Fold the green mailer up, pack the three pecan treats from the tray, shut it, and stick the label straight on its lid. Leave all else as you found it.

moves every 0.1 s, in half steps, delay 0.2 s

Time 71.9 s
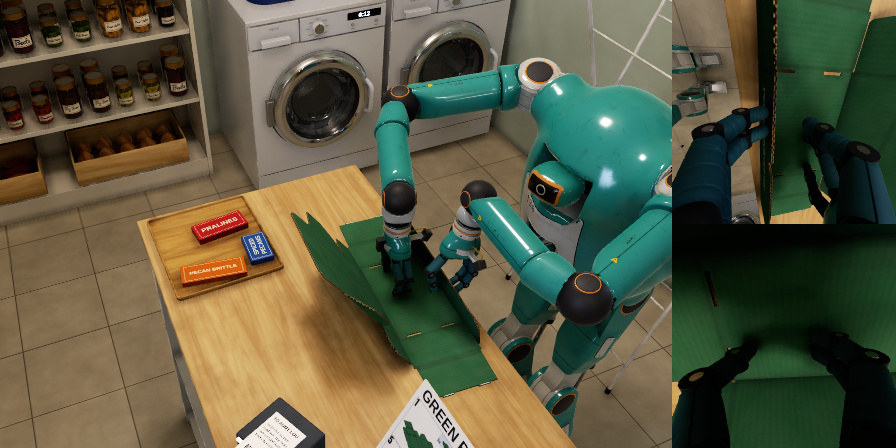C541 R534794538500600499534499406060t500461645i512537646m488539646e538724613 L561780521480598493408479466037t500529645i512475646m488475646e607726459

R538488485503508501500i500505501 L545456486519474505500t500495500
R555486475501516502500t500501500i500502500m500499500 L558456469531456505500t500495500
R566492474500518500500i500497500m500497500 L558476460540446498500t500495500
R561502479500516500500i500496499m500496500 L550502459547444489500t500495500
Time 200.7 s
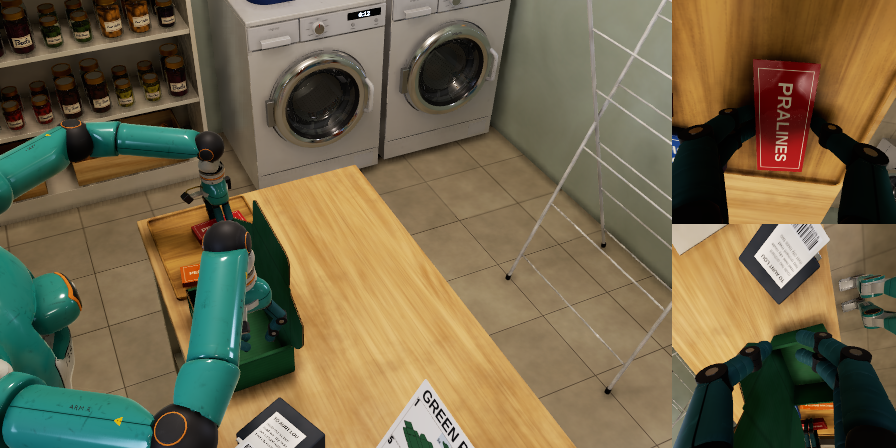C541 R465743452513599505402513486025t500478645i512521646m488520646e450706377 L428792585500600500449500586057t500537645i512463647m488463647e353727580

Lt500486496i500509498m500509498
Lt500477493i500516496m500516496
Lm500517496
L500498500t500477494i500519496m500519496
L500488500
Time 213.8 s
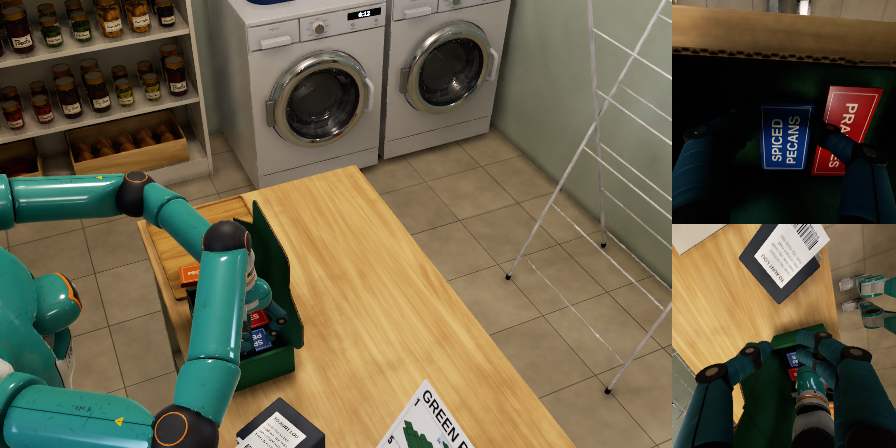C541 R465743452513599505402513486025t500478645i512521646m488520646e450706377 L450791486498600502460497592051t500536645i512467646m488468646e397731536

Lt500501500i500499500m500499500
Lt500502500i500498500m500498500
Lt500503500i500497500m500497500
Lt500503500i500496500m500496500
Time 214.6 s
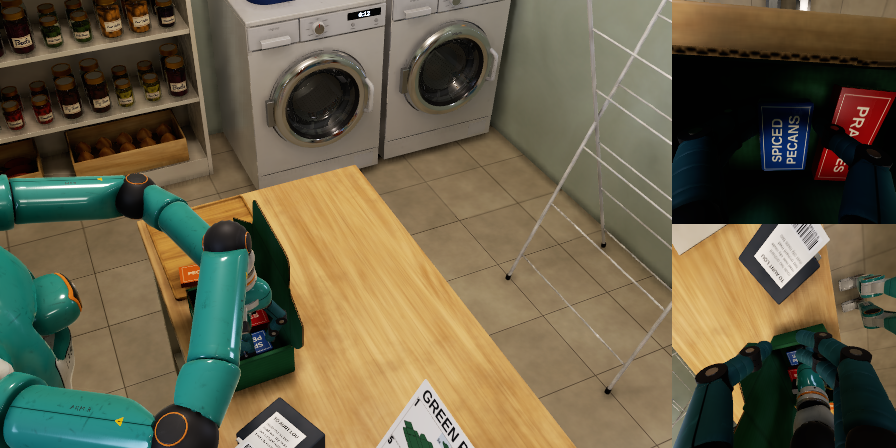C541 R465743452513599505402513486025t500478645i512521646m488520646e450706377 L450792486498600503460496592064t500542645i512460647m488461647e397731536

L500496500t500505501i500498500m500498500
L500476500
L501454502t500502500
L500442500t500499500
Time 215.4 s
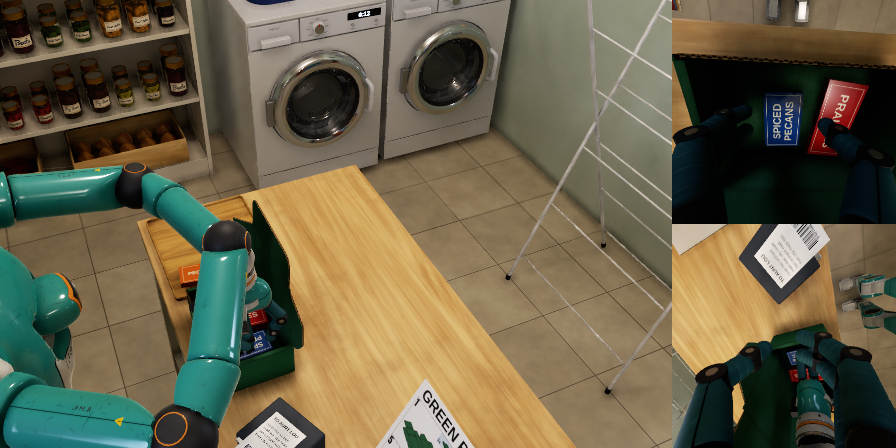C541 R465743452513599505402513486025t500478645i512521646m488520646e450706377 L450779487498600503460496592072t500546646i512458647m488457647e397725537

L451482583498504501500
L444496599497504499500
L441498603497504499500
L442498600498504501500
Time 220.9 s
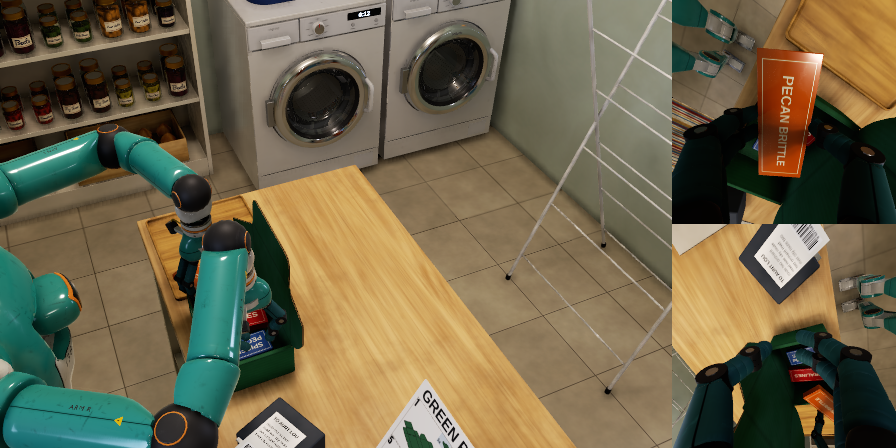C541 R465743452513599505402513486025t500478645i512521646m488520646e450706377 L436767506499600501571500570049t500533645i512467646m488467646e386719557

L550548478499538498500
L521570493499516498500
L504568500e498530497
L500550500
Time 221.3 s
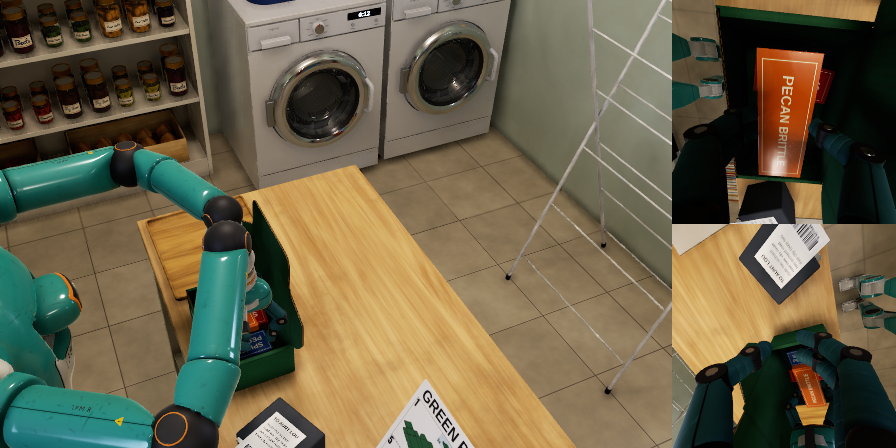C541 R465743452513599505402513486025t500478645i512521646m488520646e450706377 L448772498499600500591500542049t500533645i512467646m488467646e393721547

L500538500
L500532500
L501522502
L500514500t500472491i500523494m500523494
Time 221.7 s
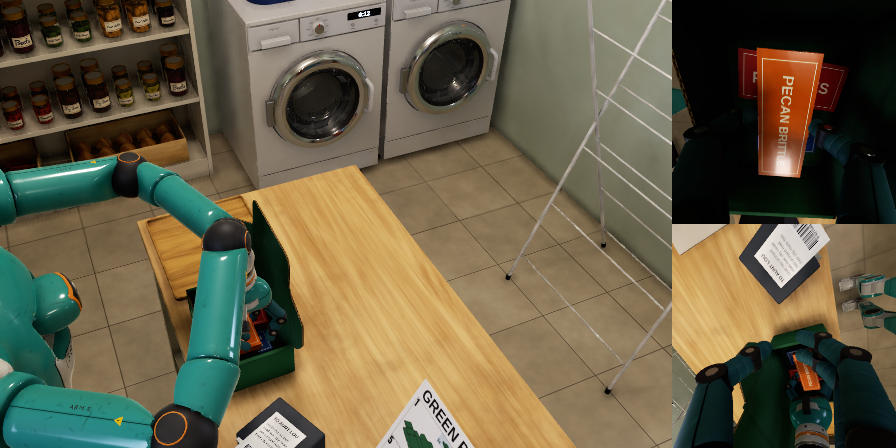C541 R465743452513599505402513486025t500478645i512521646m488520646e450706377 L449784498500600500592501540049t500533645i512467646m488467646e392726547

L500508500t500490498i500508499m500508499
Lt500501500i500499500m500499500
Lt500502500i500498500m500498500
Lt500503500i500497500m500497500
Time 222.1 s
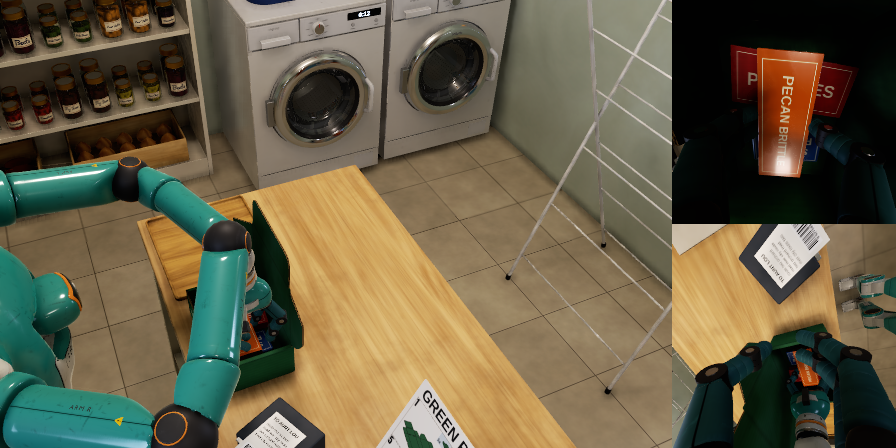C541 R465743452513599505402513486025t500478645i512521646m488520646e450706377 L449788498500600500592500540050t500534645i512467647m488466646e392728546

Lt500503500i500496500m500496500
Lt500506500i500493500m500494500
Li500495500
Lm500497500
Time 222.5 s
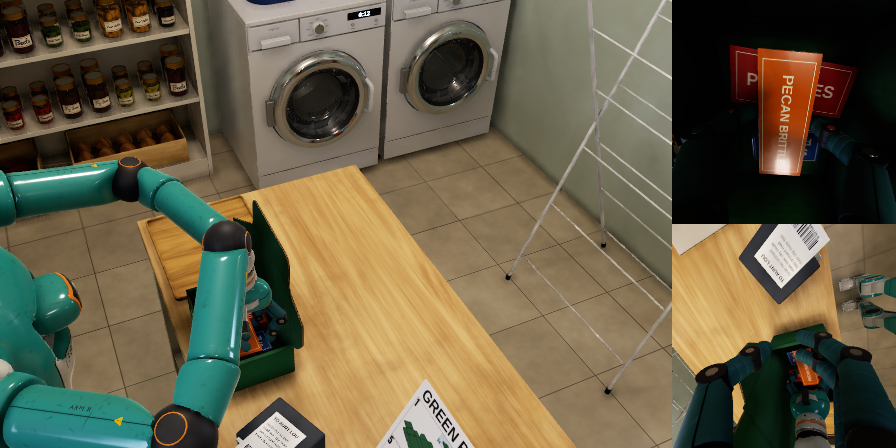C541 R465743452513599505402513486025t500478645i512521646m488520646e450706377 L449788498500600500592500540057t500538645i512464647m488463647e392728546

hold
L500496500t500502500i500498500m500498500
L500474500
L500452500t500496500i500503500m500503500
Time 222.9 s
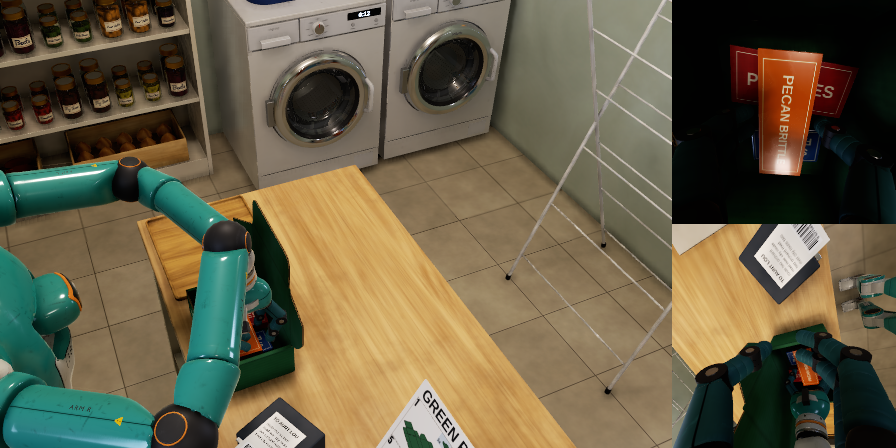C541 R465743452513599505402513486025t500478645i512521646m488520646e450706377 L449788498500600500592500540066t500542645i512459647m488459647e392728546

L500442500t500490500i500507500m500507500
L497440502t500497500i500503500m500503500
L488424511502498496500t500495500i500504500m500504500
L477410525503496494500t500500501i500501500m500502500
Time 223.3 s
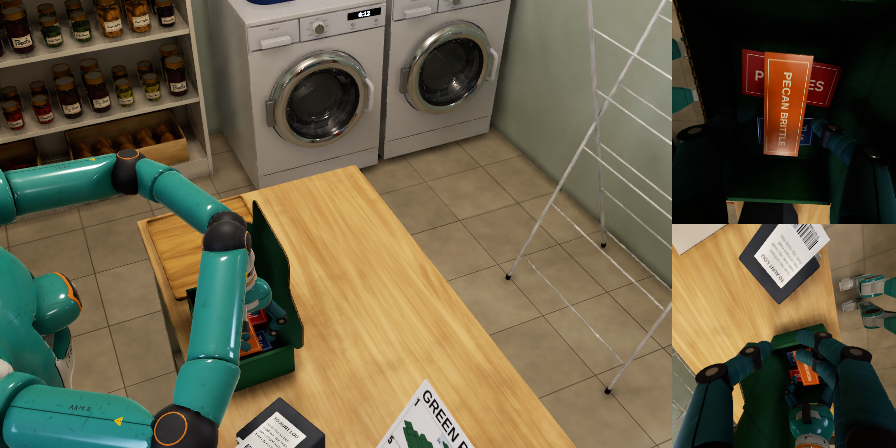C541 R465743452513599505402513486025t500478645i512521646m488520646e450706377 L449778498500600500592500540058t500537645i512462647m488462647e392724547

L461406541504492491500t500499500
L452416549504490491500t500501500e458452559
L456432544504490491500e461458548
L470454531501494495500e471472533
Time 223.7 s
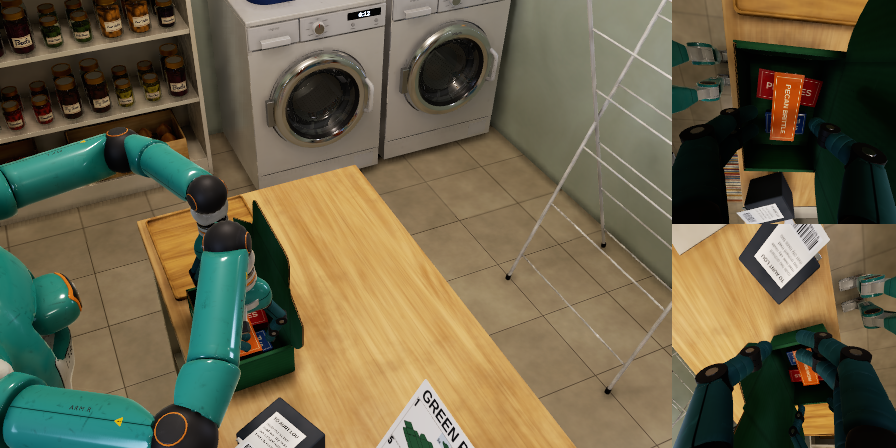C541 R465743452513599505402513486025t500478645i512521646m488520646e450706377 L443759504506600502590494544056t500537646i512463647m488464647e389715554

L486476515501496497500
L496494505
hold
hold
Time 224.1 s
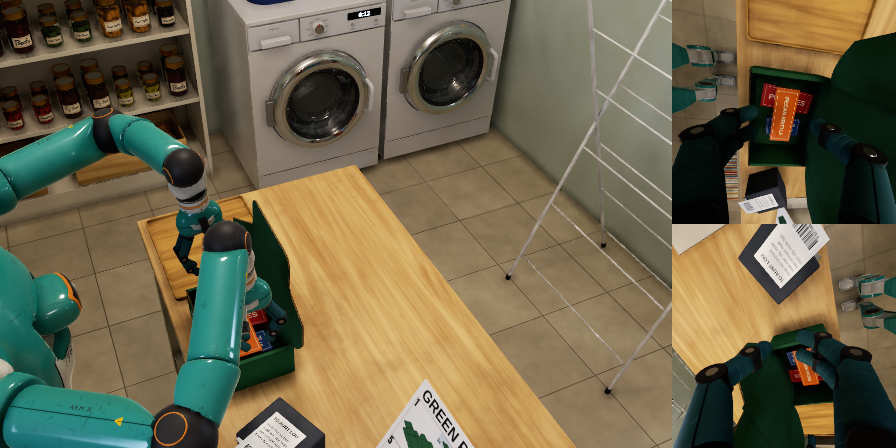C541 R465743452512599505402513486025t500478645i512521646m488520646e450706377 L437750510510599504587489548056t500537645i512463647m488464647e382709562

L500500500 B499500500
B490500500
B475499499
B462498498
B458498498
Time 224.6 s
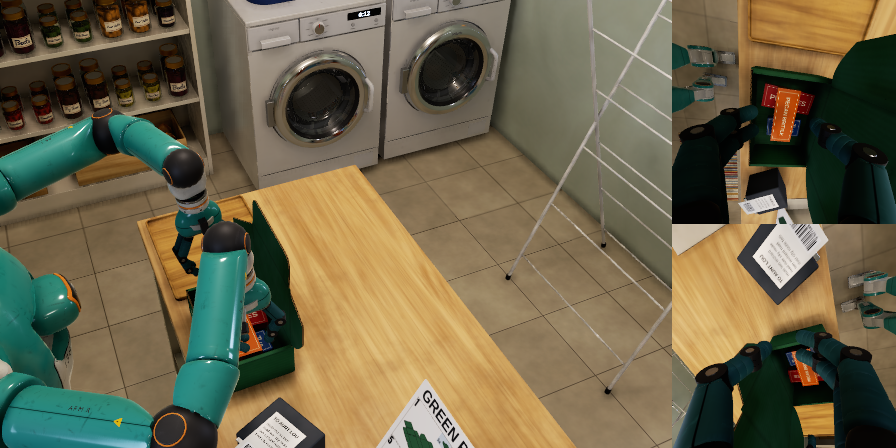C541 R462744451512599505402512486025t500478645i512521646m488520646e446706375 L434751509509600504587490548056t500537645i512463647m488464647e378708560

B463499498
B478500499
hold
hold
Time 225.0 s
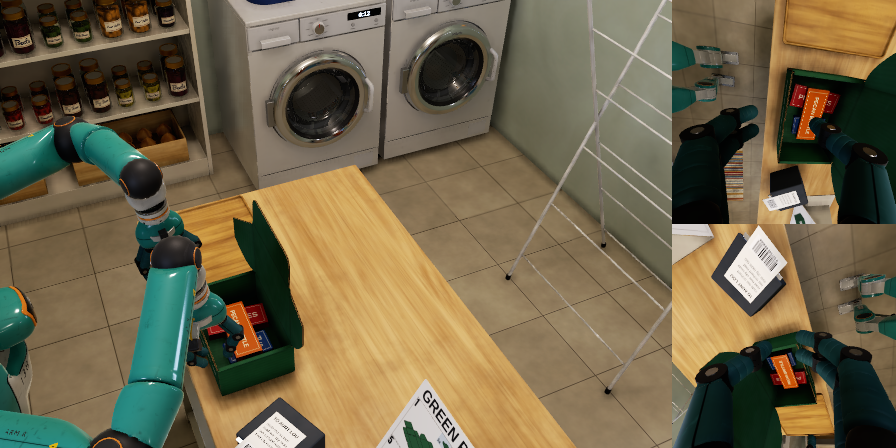C541 R447742442513599506402514486025t500478645i512521646m488520646e433706369 L419749500511599504587489547056t500537645i512463647m488464647e366708553

hold
hold
hold
hold
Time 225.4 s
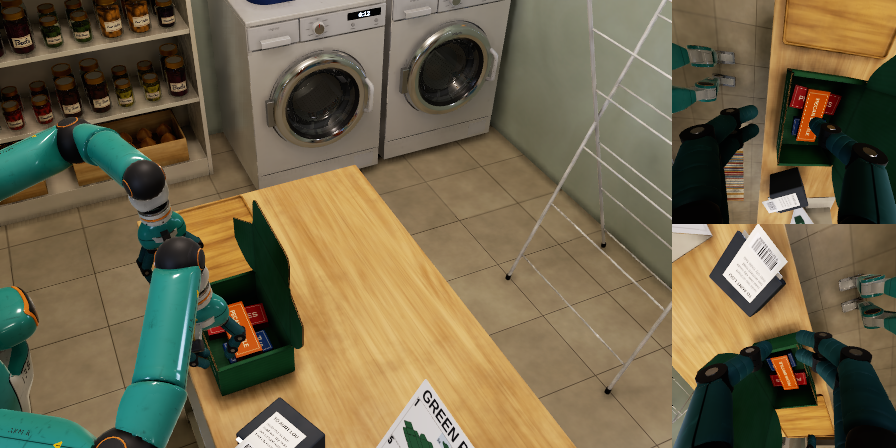C541 R448743443512599505402513486025t500478645i512521646m488520646e432706368 L420750501510599504588490547056t500537645i512463647m488464647e365709553

hold
hold
hold
hold
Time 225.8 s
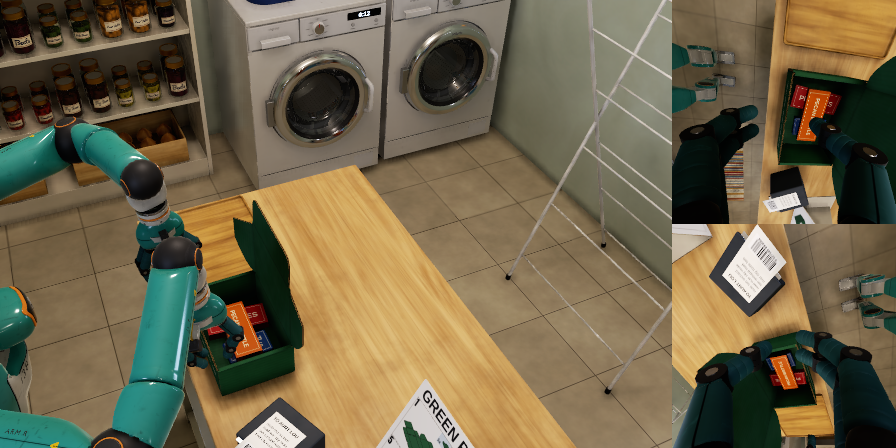C541 R448743443513599505402513486025t500478645i512521646m488520646e432706368 L420750501510599504588489547056t500537645i512463647m488464647e365708553

R513496511500498500500t500501500i500499500m500499500e502488511 L511492515500496500500t500492500i500509500m500508500
R528492525498494501500t500505498i500496499m500496499e505476525 L523484533500490500500t500488500i500512500m500512500
R544484540498490501500t500502500i500499500m500499500e507480544 L536474551497486499500t500488500i500512500m500512500
R556480549498488501500t500506499i500496499m500496499e509488560 L546468564497482499500t500498500i500501500m500501500
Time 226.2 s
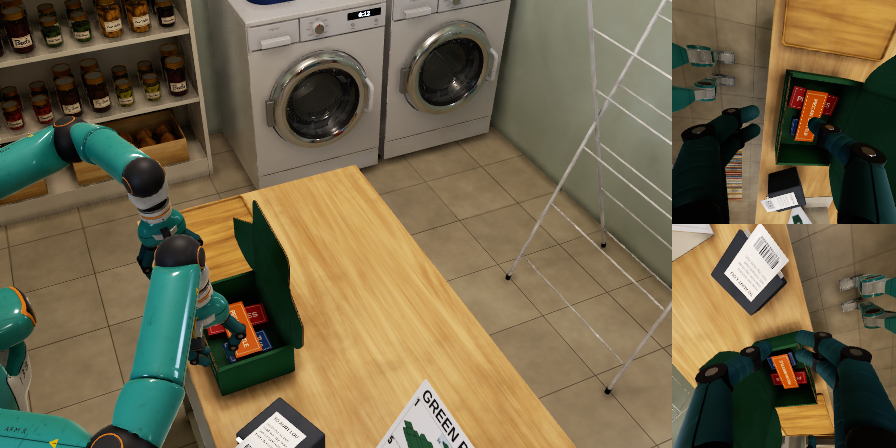C541 R450742444512599505402513485025t500479645i512521646m488520646e432705369 L421749503510599504586489549049t500533646i512467647m488467647e365708553

R559476551498488501500t500498501i500501501m500502501 L551460568499480498500t500495499i500504499m500504499
R561482550498488501500m500502501 L549466569499480498500t500496500i500504500m500504500
R562480552500488500500 L549464569499480498500t500495500i500505500
R560480553499488498500 L551464568499482498500t500499500i500501500m500501500
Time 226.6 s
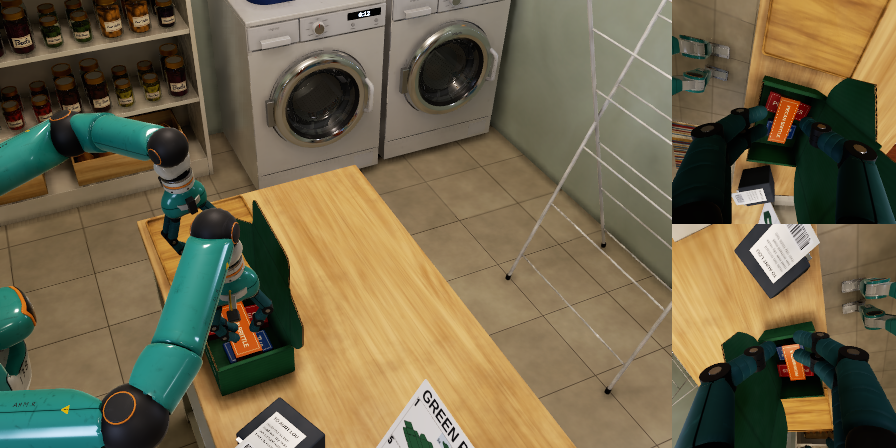C541 R461738455510599504404511476020t500482645i512519646m488518646e434701381 L431742517509599504579490561033t500525645i512475647m488475646e364704553

R563484549499488498500 L557470564499484498500t500494499i500505499m500504499
R564492544500492500500 L560480556500486500500t500499500i500502500m500502500
R555502531 L555494540502492499500t500496499i500504499m500503499
R540510518i500499500m500499500 L543508523t500500501i500502500m500502500
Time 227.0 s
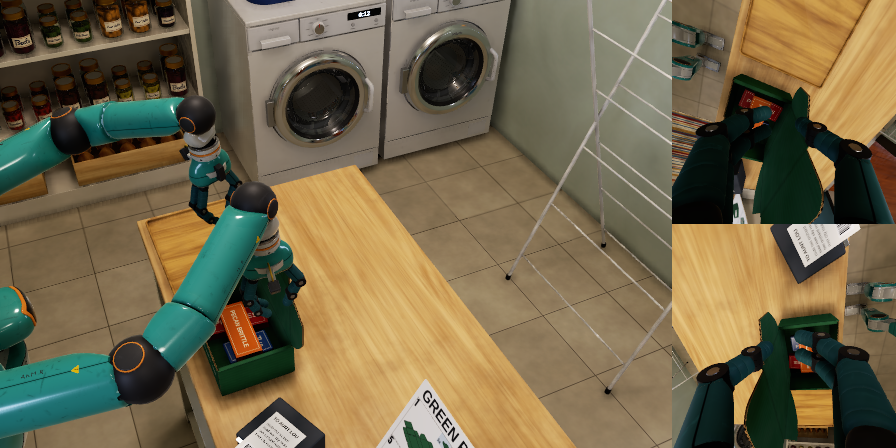C541 R475734466509599504406510468023t500479645i512520647m488520647e433698399 L443734532509600503570491571023t500520645i512479646m488479646e367700549

R523530508t500503499i500497499m500497499 L524530509t500498500i500501500m500501500
R506552503t500503500i500497500m500496500 L505552501t500495498i500504499m500504499
R500560500499500498500t500502500i500498500m500498500 L497562499t500499500i500499500m500499500
R499552498t500505499i500496499m500496499 L497554499t500497500i500502500m500502500
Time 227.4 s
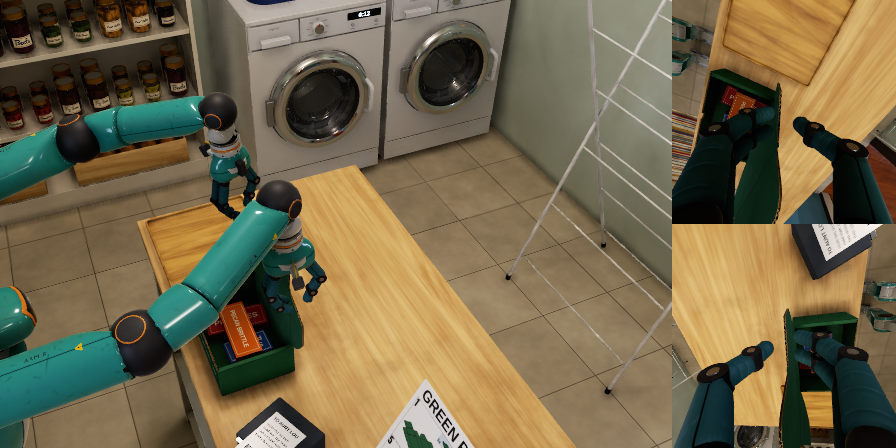C541 R482739470509599505406510467020t500481645i512518646m488518646e431698411 L450738536509599504569491572019t500518645i512482646m488481646e373699541

R499538498t500504501i500496500m500496500 L499536498t500500501i500501501m500501501
R498524501i500496500m500496500 L499522498t500497501i500503501m500503501
R500510500t500503501i500496501m500496501 L500512500t500497501i500504501m500504501
Rt500505500i500496500m500496500 Lt500496500i500505500m500505500
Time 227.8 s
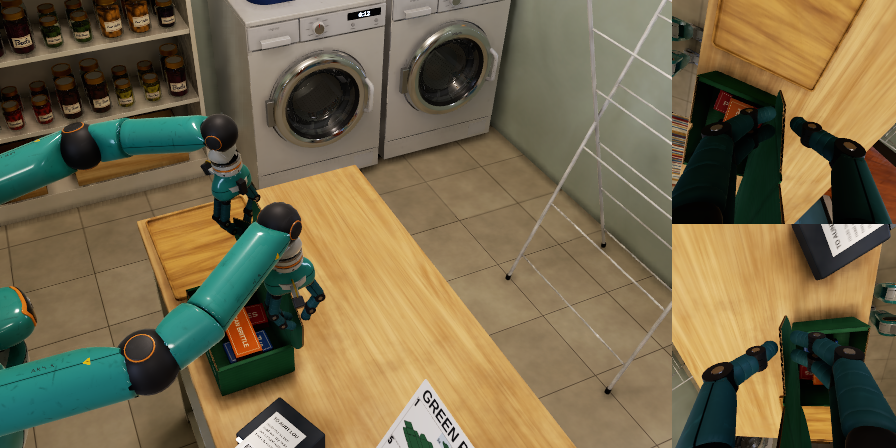C541 R482749470510599504406511467012t500485645i512514646m488514646e432705408 L450748536510599504569490572015t500516645i512483646m488483646e372706545

Rt500506500i500495500m500495500 Lt500495500i500506500m500505500
Rt500505500i500495500m500495500 Lt500495500i500506500m500506500
Ri500495500m500495500 Lt500495500i500506500m500505500
Ri500498500m500499500 Lt500495500i500506500m500501500
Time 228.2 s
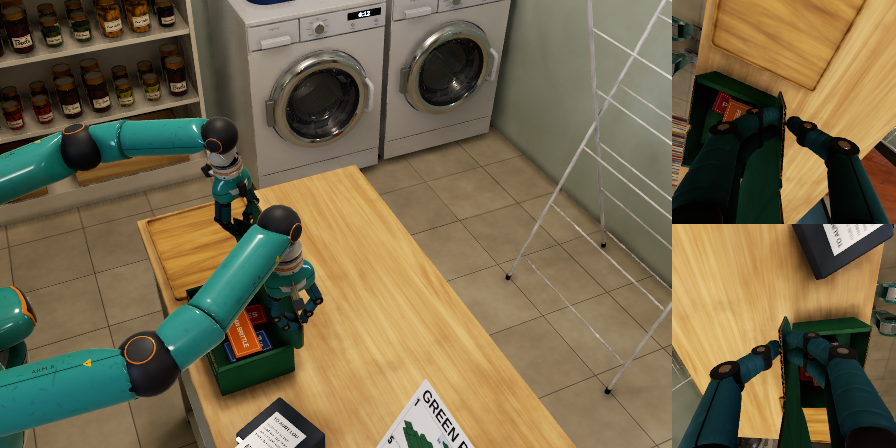C541 R482750470510599504406511467002t500490646i512509647m488510647e433706408 L450750536510599504569490572005t500511645i512489647m488488647e372707545

Rt500506497i500497498m500496498 Lt500497498i500503498m500503498
Rt500511494i500494496m500493496 Lt500492496i500506497m500507497
Rt500514493i500491496m500490495 L500500500t500488493i500510494m500511495
hold
Lt500488494i500510496
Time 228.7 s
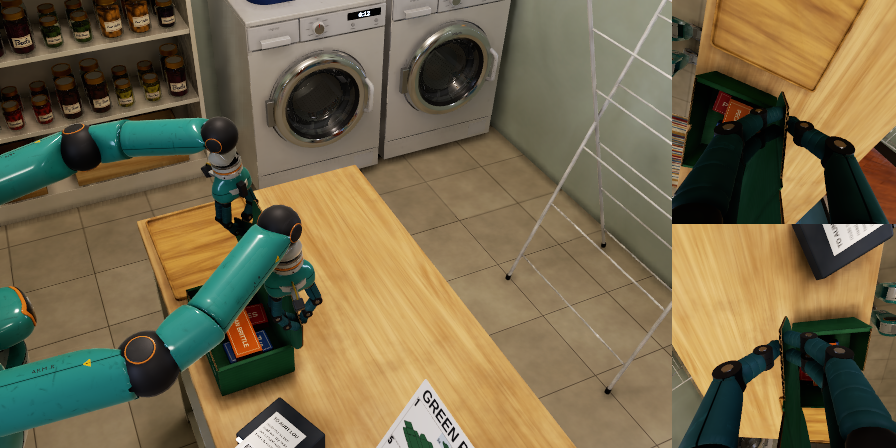C541 R482750470510599504406511467000t500491645i512507646m488508647e433706408 L450750536510599504569490572000t500508645i512492647m488490647e372707545

R497500499500504500500 Lm500510496
R490500499503524501500e504494486
R485500497505546501500 L499498498500496500500e499492503
R478498499506562503500 L496498493497480499500
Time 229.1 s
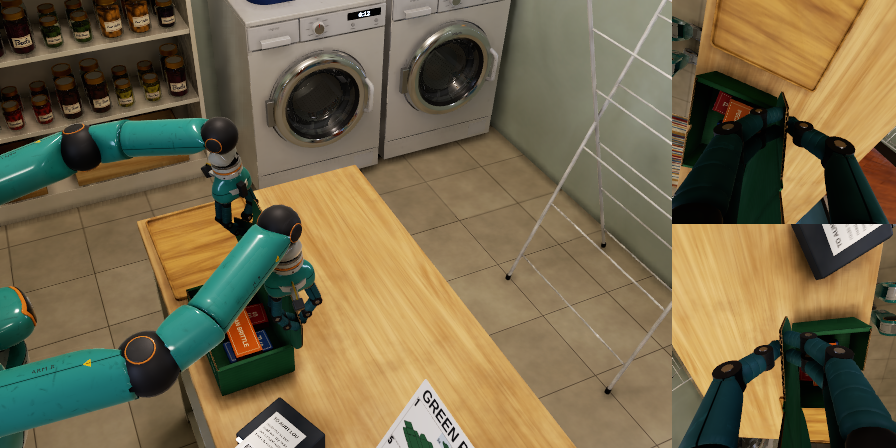C541 R482750470510599504406510468000t500492645i512507646m488508646e433706408 L450750536510599504569490572000t500507645i512492647m488491646e372707545

R472498500506572503500 L490498487496462498500
R468500505508576502500i500494497m500488495 L486500480495444496500
R468502509510578501500 L485500474493430495500
R469502513510578501500 L487500469493422495500
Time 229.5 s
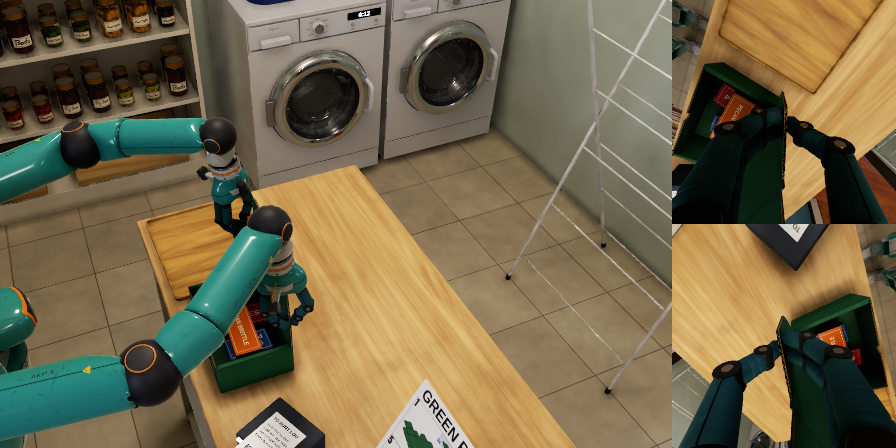C541 R477750469510599504401509511000t500492645i512505646m488509647e434706403 L449750535510599504557491582000t500507645i512492647m488492646e371707546

R468502516510578501500 L487502466493422492500
R468504516512576500500 L489504465492426491500e494504506
R471506517512572497500 L489506465492428491500m500507497e494504506
R470508512515564494500 L487508466493436488500
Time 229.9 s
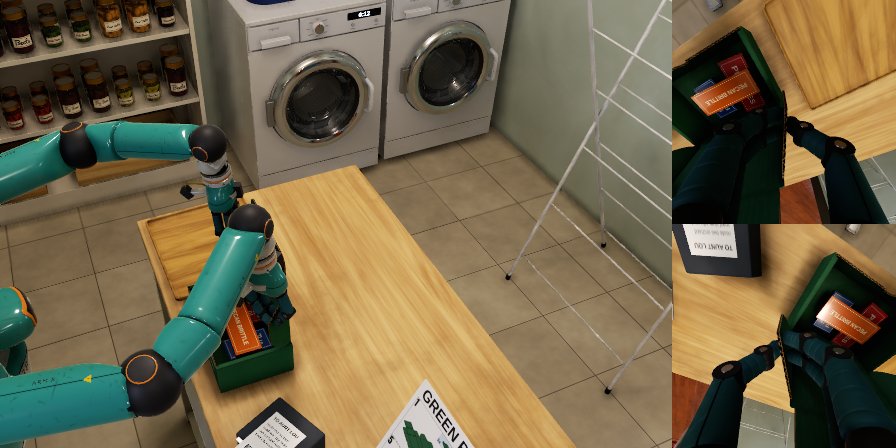C541 R470750471512599505424506565000t500492645i512506645m488509647e434708401 L446750529512599506504494600000t500508645i512493647m488492646e369709548

R467516507516552491500e506512474 L482516469495450484500
R466524497518532478500e504514451 L473522474505470472500
R463534487519514464500 L464532477513486463500
R461540483519504457500 L460538482517496458500
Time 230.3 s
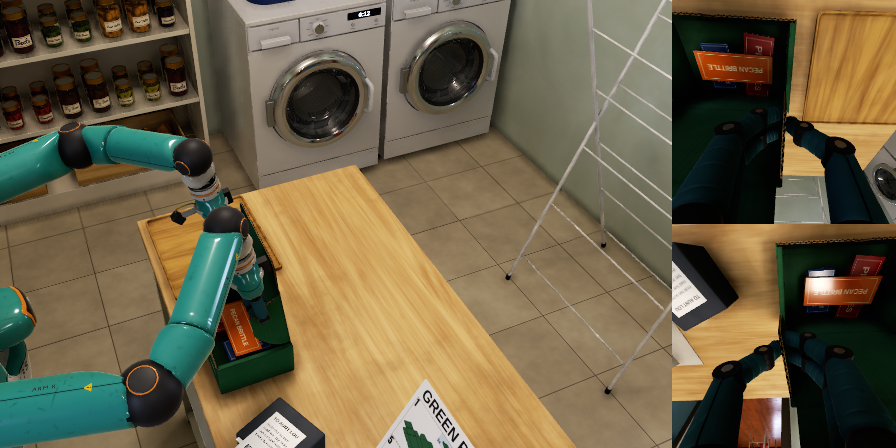C541 R464752473519598508463500593000t500492645i512506646m488509647e435710397 L443752522519598508458500591000t500508645i512493647m488492646e367711551

R466544485519500457500 L463544484516500456500
R474544487517500458500 L470544487517502458500
R478542490516500459500 L475542489517502461500
R479542491513500467500 L478540490514500469500
